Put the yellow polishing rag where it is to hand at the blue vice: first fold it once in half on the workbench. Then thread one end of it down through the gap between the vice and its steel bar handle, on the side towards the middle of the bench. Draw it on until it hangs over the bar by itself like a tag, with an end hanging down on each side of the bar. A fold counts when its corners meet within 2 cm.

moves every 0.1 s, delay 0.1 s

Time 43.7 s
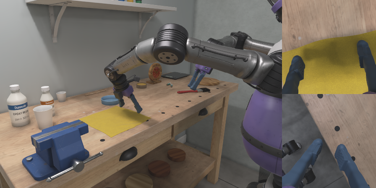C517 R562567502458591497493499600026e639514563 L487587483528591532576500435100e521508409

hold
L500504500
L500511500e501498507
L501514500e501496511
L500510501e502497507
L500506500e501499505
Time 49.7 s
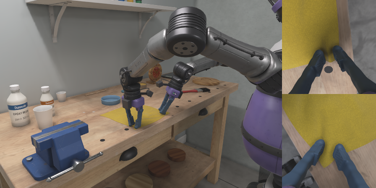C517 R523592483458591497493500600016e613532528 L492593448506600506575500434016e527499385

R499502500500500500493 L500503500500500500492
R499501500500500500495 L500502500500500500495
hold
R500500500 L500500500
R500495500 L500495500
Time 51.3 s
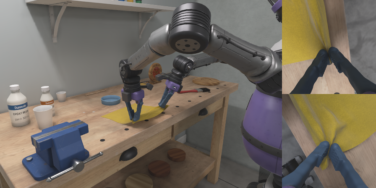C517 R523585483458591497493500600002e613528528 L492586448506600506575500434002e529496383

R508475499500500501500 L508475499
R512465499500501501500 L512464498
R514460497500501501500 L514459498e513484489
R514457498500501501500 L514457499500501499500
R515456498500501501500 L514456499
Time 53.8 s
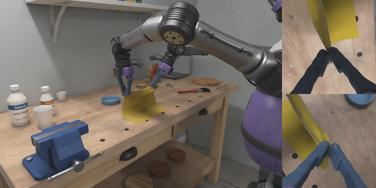C517 R512567508449586499497500600002e617521535 L482568473506600506572500431002e526494407

R494507506 L494508506
hold
hold
hold
hold
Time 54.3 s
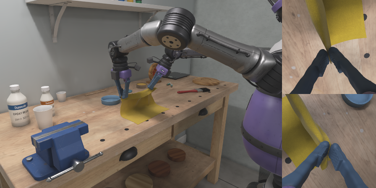C517 R510570510448586499498500600002e615524533 L479571475506600506572500431002e525497411

hold
R500500500
hold
R501501500
R505506495500500498500 L506505495
R511512490500499496500 L513511488
R514515486501499495500 L517513484500499500500
R515515487501499494500 L518513484
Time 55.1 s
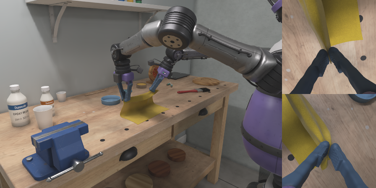C517 R514574506452588499497500600002e616525534 L484575471506600506573500431002e525496405

R515516487500499494500 L518514484500499500500
R515516487500499494500 L518515484e503497481
R515516487500499494500 L518514484500499500500e503497483
R515516486500498495500 L517514485500499500500e503499483
R511516490500499496500 L515515487e502501486
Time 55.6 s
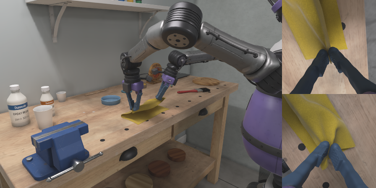C517 R522583499462592498495500600002e616528534 L494583462505600507574500433002e527495395

R507514494500500497500 L511514490500499499500
R503513497 L506514494
R500513500 L502514498
R499512502 L500514500
R498510502 L498512501
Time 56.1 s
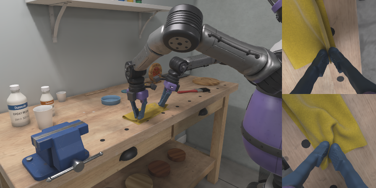C517 R524590497464593498495500600002e615531534 L497591459506600506575500433002e526497393

R499506501 L498507501500500501500
hold
hold
hold
R499500500500500500540 L500500500500500500528
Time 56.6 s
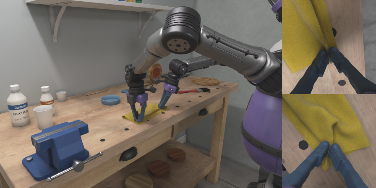C517 R524592498464593498495500600002e615532533 L496592459505600506575500433002e525498394

hold
R500501500
hold
hold
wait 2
L500495500
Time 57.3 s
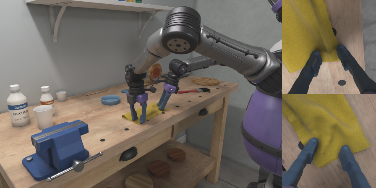C517 R524592498464593498495500600041e615532533 L497592460505600507575500433030e525498394

R500501500 L500488500
R500495500 L500483500
R500489500 L500483500
R500483500 L500488500
R500482500
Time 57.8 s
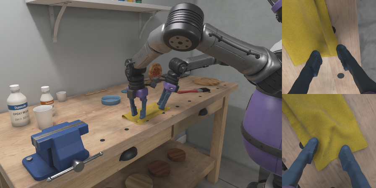C517 R524589498464593498495500600042e615530534 L496585459505600507575500433030e527495392

R500488500
hold
hold
hold
R508495502500502500500 L495501509505500495540
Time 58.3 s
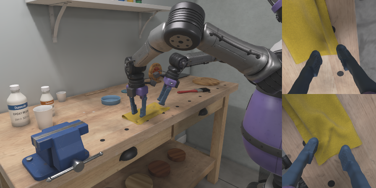C517 R524584498464593498495500600042e615528534 L497585459505600507575500433030e527495392

R518489503500504500500 L491502517510500491540
R526484505500506500500 L491508516509500492540
R531482505500507499500 L494512511506501495540
R532481506500507499500 L497513506503500497538
R529482505500507500500 L499513502
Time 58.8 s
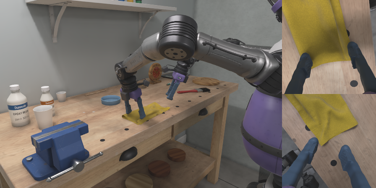C517 R538576500464593503506499600042e622520545 L493589466518597519574499433073e523503395

R523486504500506500500 L500511501501500500500
R515491503500504499500 L500508500
R507496502 L500505499
hold
hold
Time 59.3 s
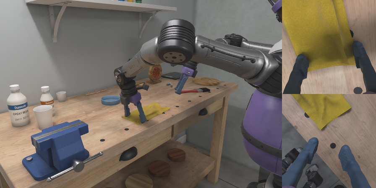C517 R545571502464593505512499599042e626517550 L493592466518596520574500433085e523505395

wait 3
L499502499500500500490
L499502498500500500490
L498502497500500500490
R500500500 L498502497499500500490
L498503497499500500490
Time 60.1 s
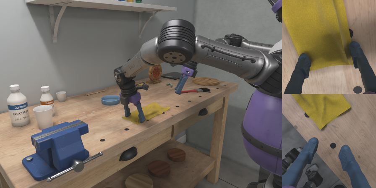C517 R545571501465593505512499599042e626517550 L492592466518596520574500433075e523505395

L498503497500500500490
L498503497500500500490
L498503497500500500490
L498503497499500500490
L498504497499500500490
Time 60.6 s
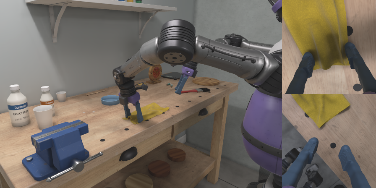C517 R545571501465593505512499599042e626517550 L491592465517597520574500433054e523505394

L498504497500500500490
L499504496500500500490
L498504496500500499490
L498504496499500499490
L498504496499499500490
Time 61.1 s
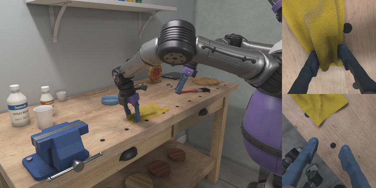C517 R545571501465593505512499599042e626517550 L490592464518596520574500433030e523506394

L499503497499499500490
L499498497499499500490
L500490498499498500492
L500479499499496500493
L500470499499495500500e506484495
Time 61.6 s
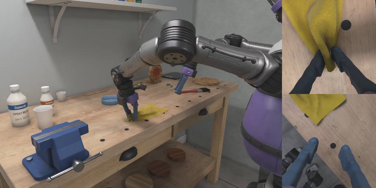C517 R545572502465593505512499599042e626517550 L490590463517597519576500435005e524504392

L501464495498491500495
L502462490497487499500
L503461486496484499500
L503461484496483500500
L503461483496483500500
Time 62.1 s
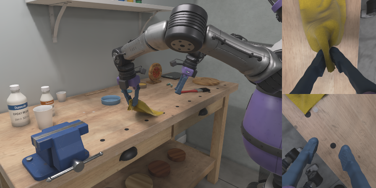C517 R545572501465593505512499599042e626517550 L491569458513598518589497454004e530494384

L504462482496483499500
L504462482495483499500e515482489
L504462483495483500500e516481491
L503462483495483500500e515484491
L502464481496483499500e514486492
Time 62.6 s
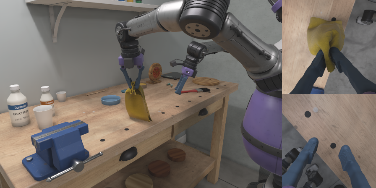C517 R545572501465593505512499599042e626517550 L493550449508599514598495482004e536487378

L501468479496483499500
L501471477496483500500
L500474474495484500500
L499477471495484500500
L497481466496484500500
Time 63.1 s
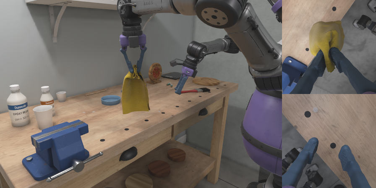C517 R545571501465593505512499599042e626517550 L493533437505599509599494514004e544481372

L495485462496485499500
L494490459496485499500
L493493458496486500500e511502484
L493496458496487500500e510502485
L493497458496487500500e509503486
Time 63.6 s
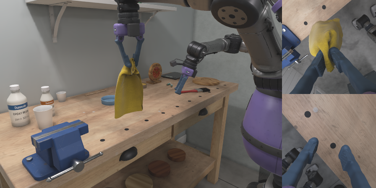C517 R545571501465593505512499599042e626517550 L490525414503600503589496545004e551481361

L491498459496487500500e507504489
L490499462497487500500e505503492
L489499469497490500500
L488499475497493500500
L486500478498494500500
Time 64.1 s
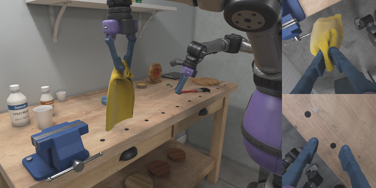C517 R545571501465593505512499599042e626517550 L485524394503600499577498563004e553483358

L484500480499494500500
L483500481498495500500
L483500483498495501500
L487500487499496501500
L492500491499498500500
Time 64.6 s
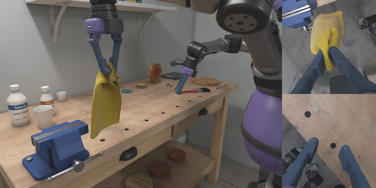C517 R545572502465593505512499599042e626517550 L476524383504600497570500571004e549484360

L496500496
hold
L500499500
hold
L500500500
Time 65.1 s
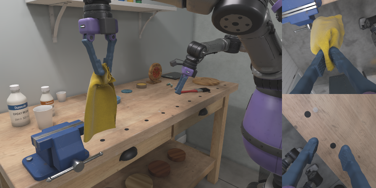C517 R545572502465593505512499599042e626517550 L475524382504600496570500572004e548484361

L500500500500499500500
hold
L500500500
hold
hold
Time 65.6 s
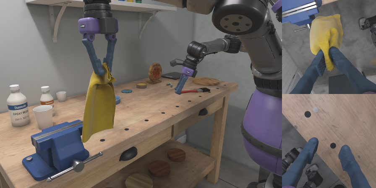C517 R545571501465593505512499599042e626517550 L475524381504600496569500572004e548484361

hold
hold
hold
hold
hold
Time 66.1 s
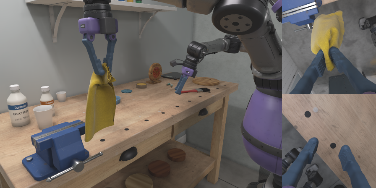C517 R545572501465593505512499599042e626517550 L475524381504600496569500572004e548484361

hold
hold
hold
hold
hold
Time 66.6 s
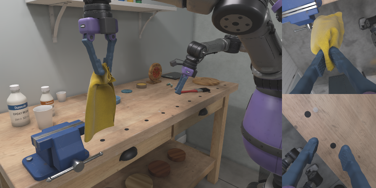C517 R545572501465593505512499599042e626517550 L475524381504600496569500572004e548484361

hold
hold
hold
hold
hold
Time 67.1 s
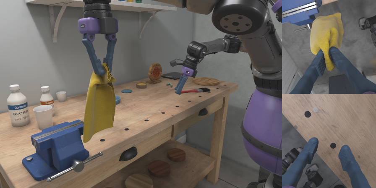C517 R545572501465593505512499599042e626517550 L475524381504600496569500572004e548484361

hold
hold
hold
L497512500
L495525499501500500500
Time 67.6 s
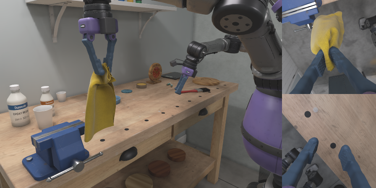C517 R545572501465593505512499599042e626517550 L475524381504600496569500572004e548484361

L495532498e498511493
L496532498
L497531497500499501500
L495530495
L491529491
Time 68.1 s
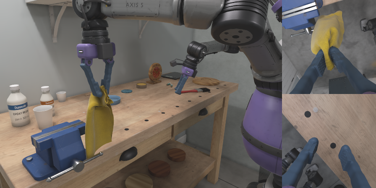C517 R545571502465593505512499599042e626517550 L472541380504600497569500573004e546492357

L489528488
L488526486501500501500
L488526486501500502500
L490529490501500502500e496513497
L493531493502500503500e500512494
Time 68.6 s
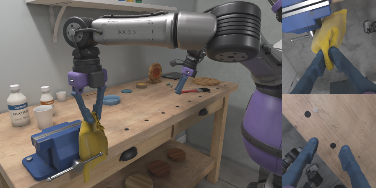C517 R545571501465593505512499599042e626517550 L466556374502600498569500572004e543501355

L500529491504500505500e509511485
L506527489507500507500e519505479
L512524488509500509500e526495478
L515522487510500511500
L514525488510500511500
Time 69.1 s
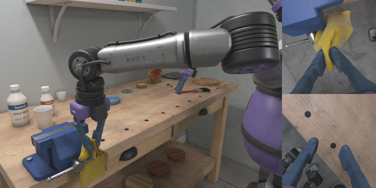C517 R545572501465593505512499599042e626517550 L469572368489599510569500572004e553501345

L511529489510499510500
L507532494510499510500
L502533499510500510500
L500529502508500509500
L498523503506500507500
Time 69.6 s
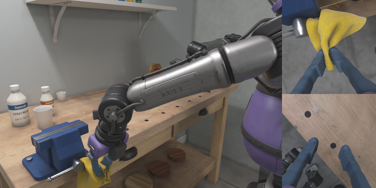C517 R545571501465593505512499599042e626517550 L473586365472592527569500572004e561504339

L498513502503500504500
L500505500
hold
hold
hold
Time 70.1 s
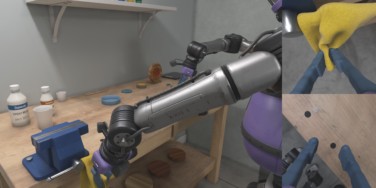C517 R545571502465593505512499599042e626517550 L472593366466588533569500572004e562507337

hold
hold
hold
hold
hold
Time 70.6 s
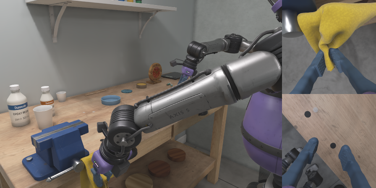C517 R545571501465593505512499599042e626517550 L472593366466588532569500572004e562507337

hold
hold
hold
L500500500500500500540
L501500499500500500540
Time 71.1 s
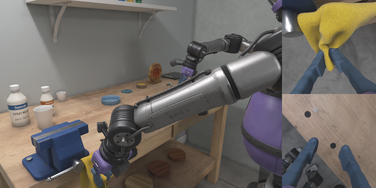C517 R545571501465593505512499599042e626517550 L472593366466588532569500572004e562507337

L502500498501500500540
L503500497501500500540
L508499492500499500522
L514497488
L518493486
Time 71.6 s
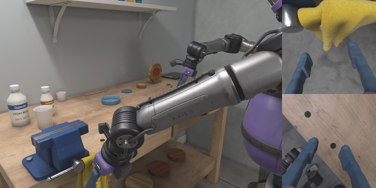C517 R545572501465593505512499599042e626517550 L474593364466588533569500573070e564507336

L520490485
L522483490498501498500
L524476496496501496500e518474503
L524472500496500495500e517471506
L521472503497500495500e516474507
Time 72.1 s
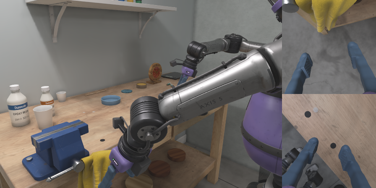C517 R545571501465593505512499599042e626517550 L487583358469590529569501572070e576495335

L516478503497500496500e513482505
L511486502e509489503
L505493500
L501498500500500499500
hold
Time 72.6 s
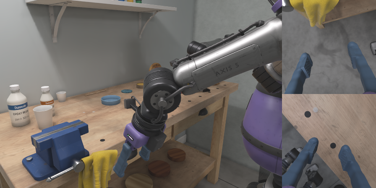C517 R545571501465593505512499599042e626517550 L493574359473593526569500573070e580489337

hold
hold
hold
hold
hold
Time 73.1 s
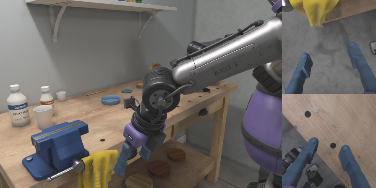C517 R545572501465593505512499599042e626517550 L493575359473593526569500573070e580489337

hold
hold
hold
hold
hold
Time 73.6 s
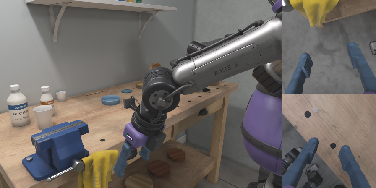C517 R545572501465593505512499599042e626517550 L493575359473593526569500573070e580489337

hold
hold
hold
hold
hold
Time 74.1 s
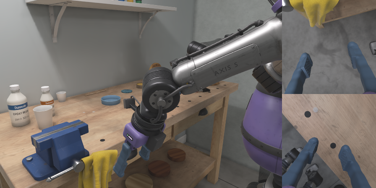C517 R545571501465593505512499599042e626517550 L493575359473593526569500573070e580489337

hold
